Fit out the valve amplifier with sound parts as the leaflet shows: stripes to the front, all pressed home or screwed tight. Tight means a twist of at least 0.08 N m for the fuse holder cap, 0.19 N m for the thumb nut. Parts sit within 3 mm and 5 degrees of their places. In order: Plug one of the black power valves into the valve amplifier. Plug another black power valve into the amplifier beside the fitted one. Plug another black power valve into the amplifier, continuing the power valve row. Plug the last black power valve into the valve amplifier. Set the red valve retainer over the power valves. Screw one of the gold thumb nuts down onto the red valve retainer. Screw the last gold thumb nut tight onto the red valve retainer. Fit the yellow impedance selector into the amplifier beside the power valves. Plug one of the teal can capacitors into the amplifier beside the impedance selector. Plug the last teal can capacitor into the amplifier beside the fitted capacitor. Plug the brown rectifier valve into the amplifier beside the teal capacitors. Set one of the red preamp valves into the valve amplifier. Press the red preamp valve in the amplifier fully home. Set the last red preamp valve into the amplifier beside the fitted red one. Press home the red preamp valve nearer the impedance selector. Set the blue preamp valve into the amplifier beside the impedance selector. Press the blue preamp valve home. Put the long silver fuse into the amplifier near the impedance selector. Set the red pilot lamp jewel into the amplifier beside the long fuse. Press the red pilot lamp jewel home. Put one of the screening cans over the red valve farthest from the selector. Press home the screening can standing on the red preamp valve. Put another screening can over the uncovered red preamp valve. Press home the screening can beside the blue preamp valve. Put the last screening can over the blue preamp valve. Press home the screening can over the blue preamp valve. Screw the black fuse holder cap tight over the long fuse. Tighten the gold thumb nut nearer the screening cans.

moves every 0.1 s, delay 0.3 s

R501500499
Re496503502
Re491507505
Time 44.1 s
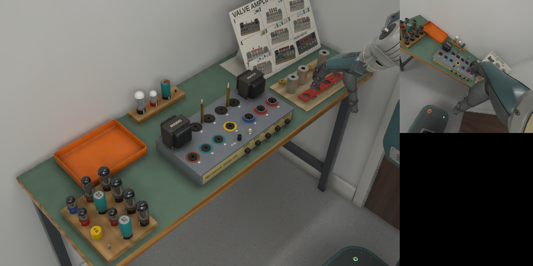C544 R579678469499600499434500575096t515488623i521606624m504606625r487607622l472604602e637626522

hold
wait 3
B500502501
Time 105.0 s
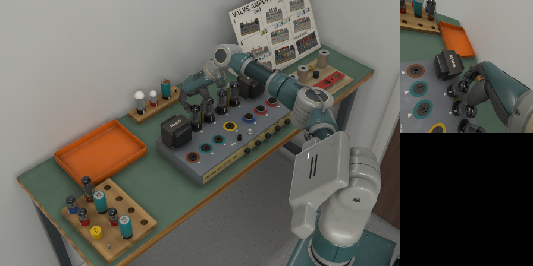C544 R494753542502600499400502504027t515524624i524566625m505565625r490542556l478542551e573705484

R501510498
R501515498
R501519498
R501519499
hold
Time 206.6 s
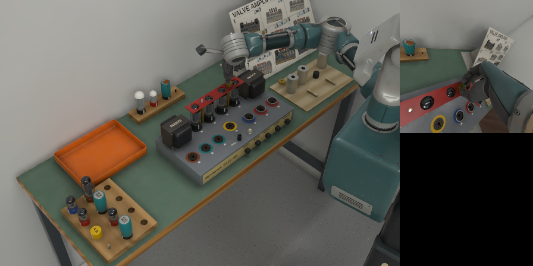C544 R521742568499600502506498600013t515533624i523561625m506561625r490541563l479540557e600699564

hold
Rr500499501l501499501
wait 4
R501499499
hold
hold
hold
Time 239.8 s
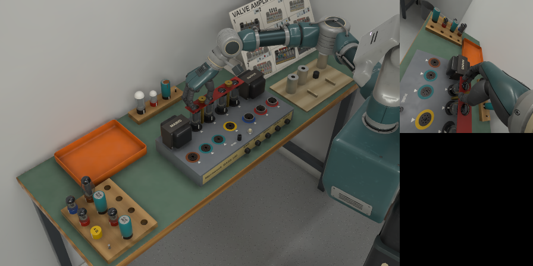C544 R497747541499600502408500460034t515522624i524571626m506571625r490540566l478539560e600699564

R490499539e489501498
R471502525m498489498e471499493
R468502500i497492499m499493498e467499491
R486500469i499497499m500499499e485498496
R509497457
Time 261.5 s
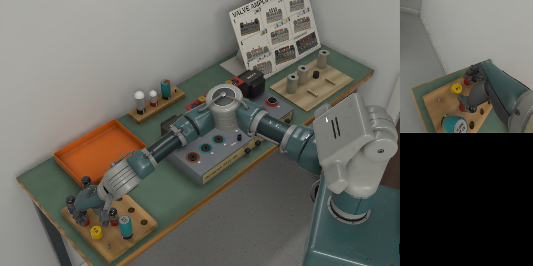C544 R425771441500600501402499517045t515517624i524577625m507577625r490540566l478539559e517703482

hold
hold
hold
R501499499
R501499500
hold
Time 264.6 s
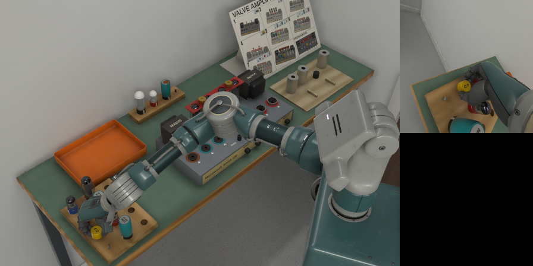C544 R426781440499600501402499517023t515526624i524565625m507564625r490540561l479540555e516707480

R500490499t503532487i498483494m499484493r500501498l500501498
R501479499t503533487r500501498
R503467500500499500500i497482494l500501499
R505460503500497500500r500501499e507477510
R513460512500494500500t504533487r499502499
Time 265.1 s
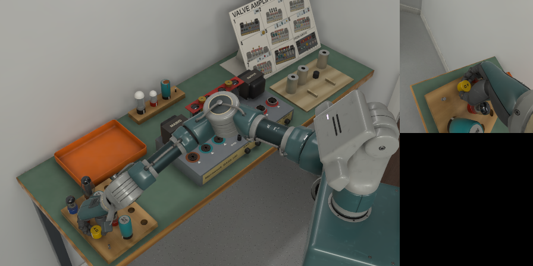C544 R425780440499600501402499517022t515527624i524564626m507564625r490541558l478541552e516706480

R522463521501491499500
R530469529500488499500
R534475532500485500500
R535481534500484500500e545492531
R536484535500484500500e546493527
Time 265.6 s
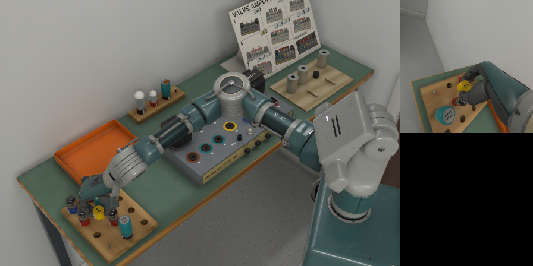C544 R431761446499600502400499509022t515527624i524564626m507564625r490543556l478542551e523695489

R536487535500483499500
R537489535500483499500
R537490536500483500500
R538493537500483500500
R537494536500483500500
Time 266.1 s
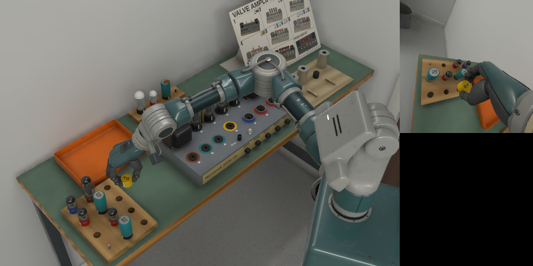C544 R447751463498600502401499483022t515527624i524564626m507564625r490543556l478542551e547691505

R537496536500483499500
R537497537500483499500e531503504
R538498537500483500500
R538498536500483500500
R538500536501482500500
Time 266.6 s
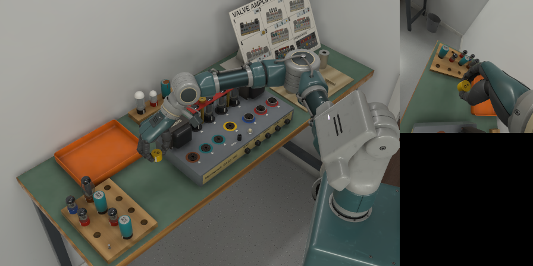C544 R469747486498600501413499451022t515527624i524564626m507564625r490543556l478542551e570695513

R537501537501482500500t505533487i497482493
R537503537500483499500
R537505537500483499500
R537506537501483500500
R537507536501483500500
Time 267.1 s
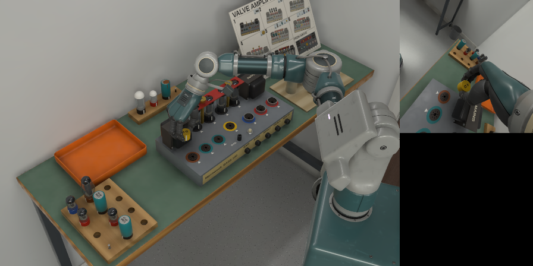C544 R489747507497600501433499426022t515527624i524564626m507564625r490543556l478542551e584697514

R537509536501483500500e498500501
R536513536500484499500e495500501
R535517534500484499500e490502501
R531522530501486500500
R525526524501489500500
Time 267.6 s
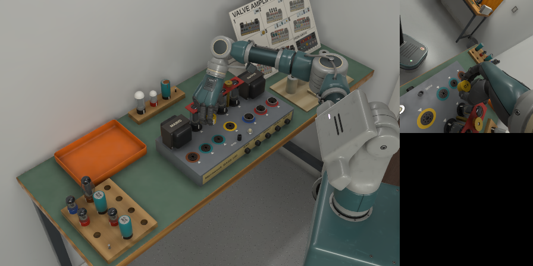C544 R509751528497600501459499409022t515527624i524564625m507564625r490543556l478542551e588699514

R515526514501493499500
R506522505
R502513499501499500500
hold
hold
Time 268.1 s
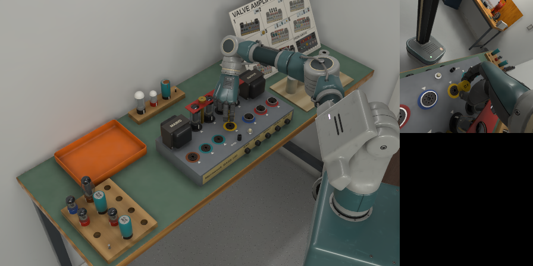C544 R523763543497600500480499402022t515527624i524564625m507564625r490543556l478542551e583701514

hold
R500499499
hold
hold
Rt506533486
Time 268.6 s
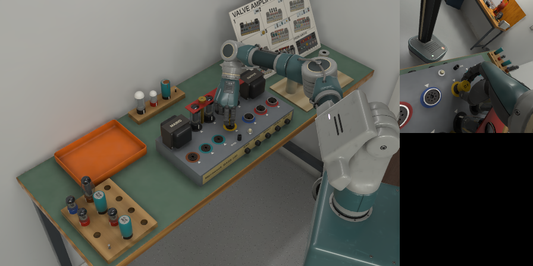C544 R523767543497600500481500402022t515527624i524564625m507564625r490543556l478542551e583702514

hold
hold
R501499498500501499500
R501500498501502498500
R501502498501502498500
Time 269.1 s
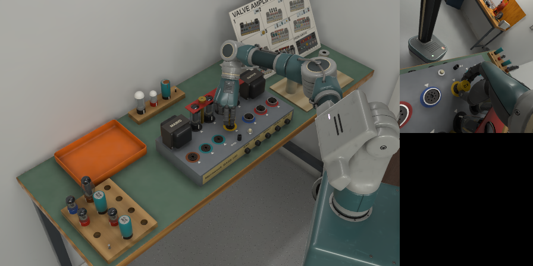C544 R523767544497600500481500402022t517527624i524565626m507563625r490543556l478542551e582702514

R501503498t503532487
R500504498
R500504498
R501504498
R501504498
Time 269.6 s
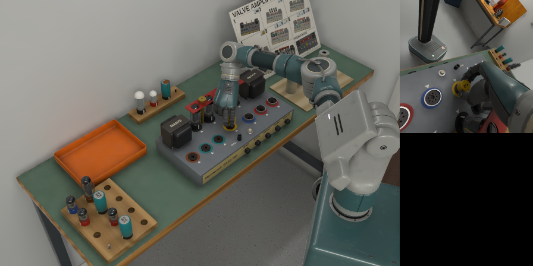C544 R523768543500600501479501402022t517527624i524565626m507563625r490543556l478542551e582702514

R501503498
Rt502533487m499485493
hold
hold
R501499498500498500500
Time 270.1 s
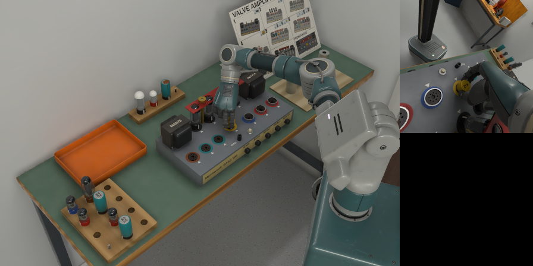C544 R523770543500600501479501402022t517527624i524565626m507563625r490543556l478542551e582703514

R501499498500496500500
R501499498500495500500
R501499498500496500500
R501501498
R501504498500499500500
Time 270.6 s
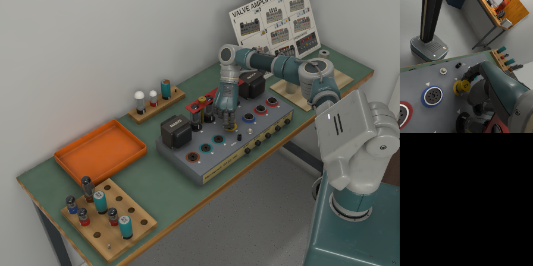C544 R523770543500600501482501402022t516527624i524564625m507563625r490543556l478542551e581703514

R501507498
R501511498
R501515498
R501519499
R501519499
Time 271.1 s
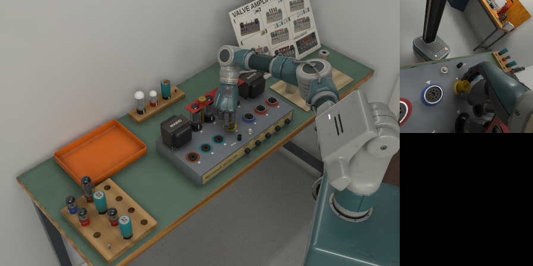C544 R523771543499600501485501401022t516526624i524564625m507563625r490543556l478542551e579704514

hold
hold
R501506499t501518495i498492498m499493498
R501497499t500501500i500500501m500499500
R501495499t500499500i500501500m500501500
R501494498t500498500i500501500
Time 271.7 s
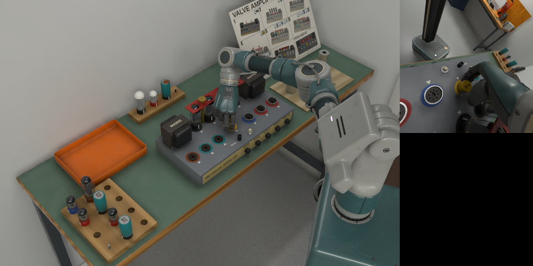C544 R523772543499600501485501401022t516525624i524562624m507562623r490543556l478542551e578705513

R501490498t500498500i500501499m500501499
R501484498t500498499i500501499m500502499e501492500
R500477497501502500500t500493500i500509500m500510500r500499504l501498502
R496471494501504500500t500492500i499513500m500515501l500499503
R486469487500512500500m500511502r500498507l501498506
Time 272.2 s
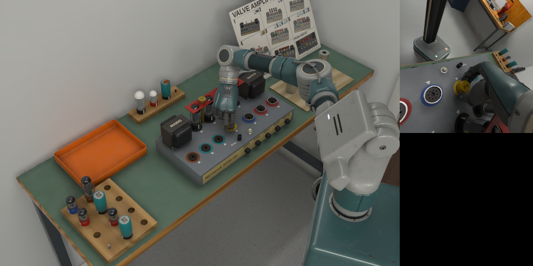C544 R523771543500600501486501401027t516523624i524565625m507564624r490543556l478542551e580704514

R477469479500521500500l500500504
R471474474500527500500r500500503l500500502
R469480472500529500500r500500502l500500502
R468485472500529500500i500500501r500500502
R468488472501529500500t500501501
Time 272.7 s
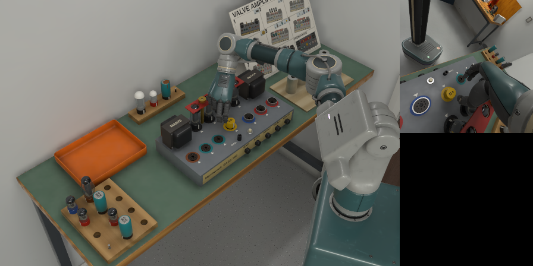C544 R518756539500600502468502405049t515515624i524578625m507578625r490541562l478540556e586699514

R468490472501529501500r500500502l501500501
R468491471500529501500r500499501
R469493472500529501500
R469494472501530500500l500499501
R468495472501530500500e489495500
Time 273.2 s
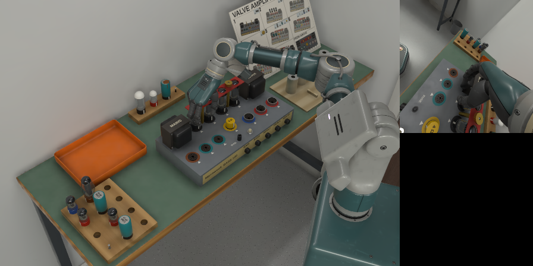C544 R502748525501600502428502431049t515514624i524579626m507578625r490541565l478540558e592698513

R468496472500529501500e483493501
R468496472500529501500
R469497472501530500500
R469498472501530500500
R468499472501530501500
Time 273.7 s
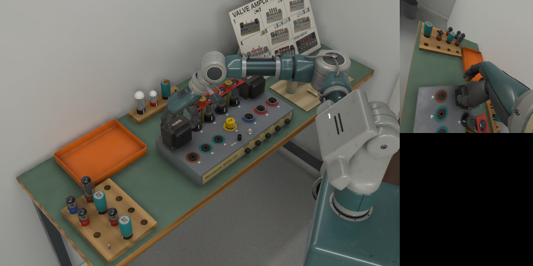C544 R483745509501600502401502484049t515515625i524579626m507578625r490540566l478539560e587696514

R468500473500530501500
R468500473500529500500e447492489
R469501473501529500500e446492485
R469501473501530501500e442495479
R469503472501530501500e442497474
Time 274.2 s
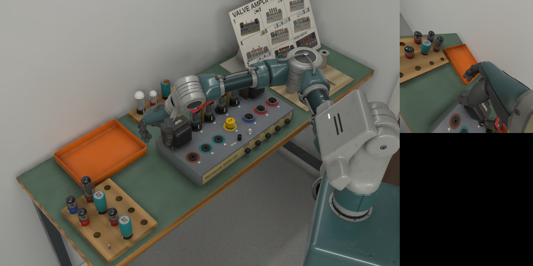C544 R467744496502600502405501532049t515515625i524579626m507578625r490540566l478539560e566693512

R468504472501529500500e442498468
R468506473501529500500
R468508473501529500500
R469511472501529500500
R469514472501528501500
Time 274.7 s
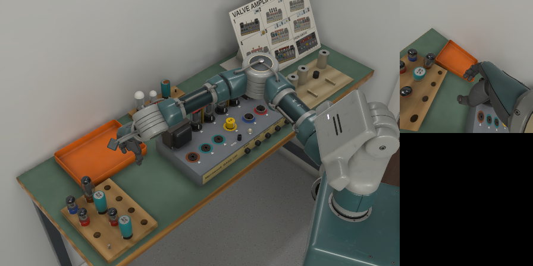C544 R448745480502600501440501580049t515515625i524579626m507578625r490540566l478539560e536690499

R471520474501526501500
R475525478500523501500
R485526486500515501500
R495522494e490511480
R500512500501501500500e498504492
